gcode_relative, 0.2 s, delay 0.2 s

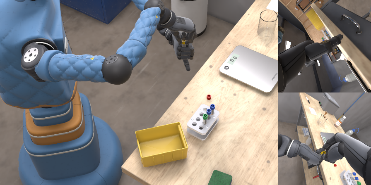R 598 -161 148, 1 0 -100, 100 0 1, 7, tips 16 35 124, 25 58 124, 6 58 123, -14 43 56. L 659 -187 76, 85 -52 -3, 52 85 -5, 0, tips 104 -55 75, 25 -44 55, 6 -43 51, -14 -44 54. Camera 314 -1375 1409, 5 62 -78, 98 -17 -7

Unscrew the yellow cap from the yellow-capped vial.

T1 G91 G1 X-4.3 Y-1.6 Z-0.3 A0.0 B0.0 C0.0 S0.0
T2 G91 G1 X-1.1 Y-0.3 Z-0.7 A-0.9 B1.4 C-0.1 S0.0
